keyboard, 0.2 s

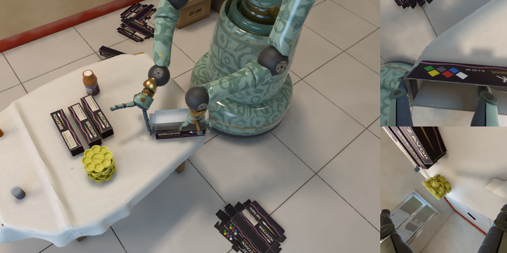R -138 718 503, -49 47 -74, 70 72 0, 83, tips 0 -71 81, 0 73 80. L 66 779 530, 5 100 8, -99 6 -14, 83, tips 0 50 96, 0 -49 97. Camera 790, 5 82 57, 100 -6 0

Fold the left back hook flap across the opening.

R> d6 s4
